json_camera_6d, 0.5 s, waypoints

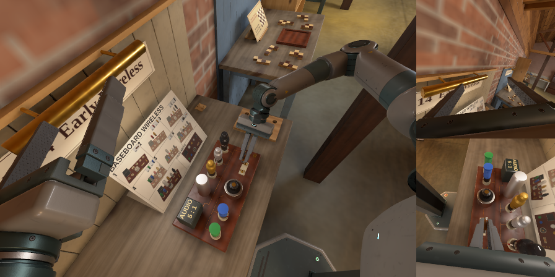R 147 77 784, -20 88 44, -87 -37 34, 11. L -181 -37 270, -12 -75 65, 87 -39 -29, 128. Base. Camera 800, -7 -59 -81
{"right": {"position": [0.147, 0.077, 0.784], "rotation": [-0.461, 0.312, -0.831, -0.865, -0.367, 0.342], "gripper": 0.011}, "left": {"position": [-0.181, -0.037, 0.270], "rotation": [-0.472, -0.531, -0.704, 0.873, -0.393, -0.289], "gripper": 0.128}, "base": [0.000, 0.000, 0.000]}

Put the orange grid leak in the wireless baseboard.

{"right": {"position": [0.152, 0.098, 0.802], "rotation": [-0.402, 0.334, -0.853, -0.901, -0.308, 0.304], "gripper": 0.000}, "left": {"position": [-0.181, -0.037, 0.270], "rotation": [-0.471, -0.530, -0.705, 0.873, -0.392, -0.289], "gripper": 0.128}, "base": [0.000, 0.000, 0.000]}
